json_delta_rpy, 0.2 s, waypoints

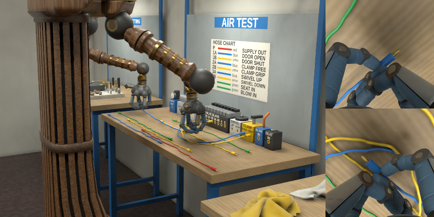R 518 -191 40, 0 -17 -98, 3 98 -17, 0, tips 0 34 115, 17 0 159, 0 -7 139, -9 1 156. L 518 507 39, 0 18 -98, 0 98 18, 0, tips 0 -35 115, 12 -1 157, 0 7 139, -11 -1 157. Base. Camera -643 -2087 628, 45 87 -20, 89 -46 0

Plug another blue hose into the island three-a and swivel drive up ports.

{"right": {"position": {"x": 1.4, "y": -0.4, "z": 1.5}, "rotation": {"roll": -0.1, "pitch": 0.1, "yaw": 1.0}, "thumb": {"thumb_x": 0.0, "thumb_y": -1.0, "thumb_z": 4.7}, "index": {"index_x": -8.1, "index_y": 0.1, "index_z": -6.1}, "middle": {"middle_x": -0.2, "middle_y": -4.9, "middle_z": -6.8}, "ring": {"ring_x": 6.5, "ring_y": -0.3, "ring_z": -5.8}}, "left": {"position": {"x": 3.2, "y": -3.6, "z": 2.8}, "rotation": {"roll": -0.1, "pitch": 0.1, "yaw": -1.0}, "thumb": {"thumb_x": 0.0, "thumb_y": 1.1, "thumb_z": 6.0}, "index": {"index_x": -5.9, "index_y": 0.8, "index_z": -3.8}, "middle": {"middle_x": 0.0, "middle_y": 5.8, "middle_z": -8.3}, "ring": {"ring_x": 7.2, "ring_y": 0.4, "ring_z": -5.2}}, "base": {"forward": -0.1, "left": 0.0, "turn_left": 0.0}}
